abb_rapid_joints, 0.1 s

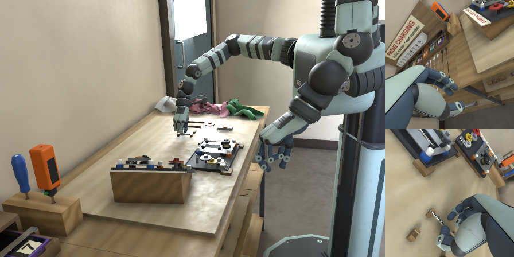R joints 100 59 56 88 32 -26 -117, 508 -285 22, 0 0 -100, 42 91 0, 6, tips 14 26 90, 15 53 91, 5 36 62, -8 34 55. L joints 165 10 -55 133 -36 -5 -42, 367 399 201, -1 -1 -100, -100 0 1, 20, tips 12 -23 104, 20 -56 106, 5 -55 105, -8 -34 55. Torso joints 683. Base. Camera 595 1012 527, -9 -93 -35, -99 12 -6
T_ROB_R: MoveAbsJ [100.1,58.8,55.9,87.6,31.9,-26.3,-117.0], vmax, fine, tool0;
T_ROB_R: g_MoveTo 5.7;
T_ROB_R: Set_thumb [14.4,26.1,90.3];
T_ROB_R: Set_index [15.0,52.6,91.4];
T_ROB_R: Set_middle [5.3,36.4,62.1];
T_ROB_R: Set_ring [-8.2,33.9,55.4];
T_ROB_L: MoveAbsJ [165.1,9.7,-54.7,132.8,-35.8,-5.4,-41.7], vmax, fine, tool0;
T_ROB_L: g_MoveTo 19.9;
T_ROB_L: Set_thumb [12.4,-23.2,104.5];
T_ROB_L: Set_index [19.7,-55.8,105.7];
T_ROB_L: Set_middle [5.5,-55.5,105.0];
T_ROB_L: Set_ring [-8.3,-34.3,54.9];
Set_torso [683.3];
Set_base [0.0,0.0,0.0];

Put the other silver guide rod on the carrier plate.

T_ROB_R: MoveAbsJ [99.3,58.5,55.7,87.3,31.0,-26.1,-117.1], vmax, fine, tool0;
T_ROB_R: g_MoveTo 5.3;
T_ROB_R: Set_thumb [15.1,25.6,90.4];
T_ROB_R: Set_index [15.0,52.5,91.6];
T_ROB_R: Set_middle [5.2,36.7,61.7];
T_ROB_R: Set_ring [-8.2,33.9,55.5];
T_ROB_L: g_MoveTo 20.2;
T_ROB_L: Set_thumb [12.4,-22.5,104.5];
T_ROB_L: Set_index [19.7,-55.7,105.7];
T_ROB_L: Set_middle [5.4,-55.5,105.0];
T_ROB_L: Set_ring [-8.3,-34.3,55.0];
Set_base [0.0,-0.1,0.0];
